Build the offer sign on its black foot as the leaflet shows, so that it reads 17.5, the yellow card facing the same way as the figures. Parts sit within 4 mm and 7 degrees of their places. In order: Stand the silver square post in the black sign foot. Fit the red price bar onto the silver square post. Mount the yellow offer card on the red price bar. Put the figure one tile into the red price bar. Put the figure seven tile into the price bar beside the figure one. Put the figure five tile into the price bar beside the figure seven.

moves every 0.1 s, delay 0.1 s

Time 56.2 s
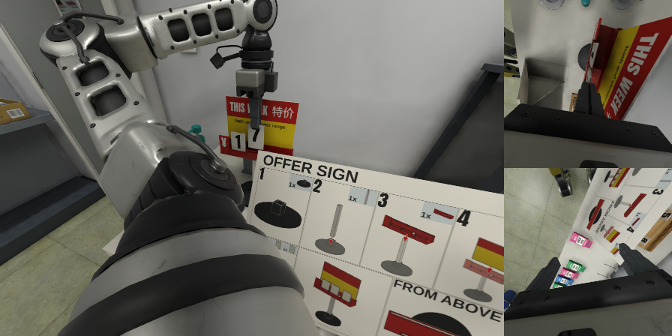C536 R586526262500600500467500594110e572484193 L504548358500600500537500593002e438509333 E571536

hold
L500501499
L500505498
L499508498501500500500
L499510499
L500511499
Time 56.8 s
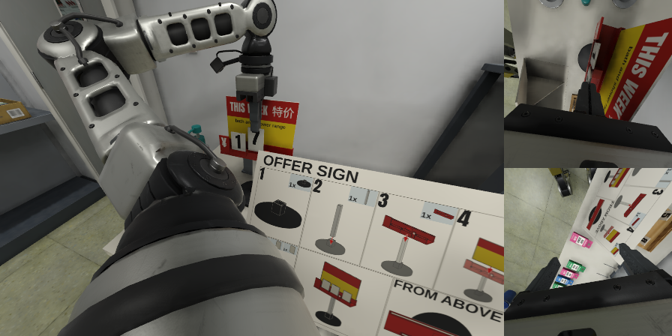C536 R586526262500600500467500594110e572484193 L504550358500600501537499593002e437510333 E571536

L500511500
L500510500
hold
hold
hold
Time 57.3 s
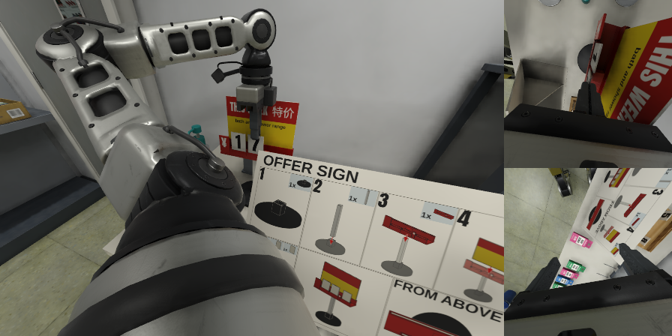C536 R586526262500600500467500594110e572484193 L504555357500600501537499593002e437511333 E571536

L500500500500500500518
hold
hold
hold
L501496499
